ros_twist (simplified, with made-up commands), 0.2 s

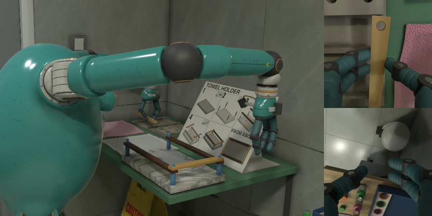R 524 -396 178, 1 0 -100, 87 50 1, 29, tips 0 -24 145, 12 23 146, -12 23 146. L 487 491 61, -1 1 -100, -99 -16 0, 16, tips 0 17 145, 12 -17 146, -12 -17 146. Base. Camera -116 -1298 507, 34 92 -21, 94 -34 3

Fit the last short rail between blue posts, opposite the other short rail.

right_twist: {linear: {x: 0.000, y: 0.000, z: 0.000}, angular: {x: 0.00, y: 0.00, z: 0.00}}
right_gripper: {position: 0.030}
right_thumb: {thumb_x: 0.000, thumb_y: 0.000, thumb_z: 0.000}
right_index: {index_x: 0.000, index_y: 0.000, index_z: 0.000}
right_middle: {middle_x: 0.000, middle_y: 0.000, middle_z: 0.000}
left_twist: {linear: {x: -0.077, y: -0.191, z: 0.043}, angular: {x: 0.00, y: 0.01, z: -0.67}}
left_gripper: {position: 0.002}
left_thumb: {thumb_x: 0.000, thumb_y: 0.000, thumb_z: 0.000}
left_index: {index_x: 0.000, index_y: 0.000, index_z: 0.000}
left_middle: {middle_x: 0.000, middle_y: 0.000, middle_z: 0.000}
cmd_vel: {linear: {x: 0.000, y: 0.000}, angular: {z: 0.00}}
